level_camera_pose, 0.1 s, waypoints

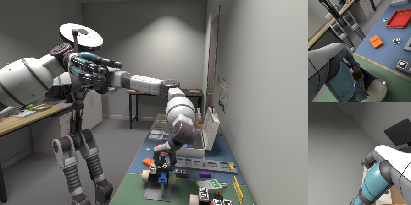R -136 32 604, 97 18 -16, -18 13 -98, 119, tips 21 -14 152, 30 130 154, 6 130 155. L 49 525 845, -1 100 -2, 77 -1 -64, 9, tips 25 -36 133, 27 -76 135, 9 -56 79. Base. Camera 626, 0 22 97, 100 0 0
R466508401597518484482513402119t500500500i500500500m500500500 L512631461499600498577499436009t500500500i500500500m500500500 B500500500

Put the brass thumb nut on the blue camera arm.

L512631462500600500538500408000t501492497i501509496m500501501
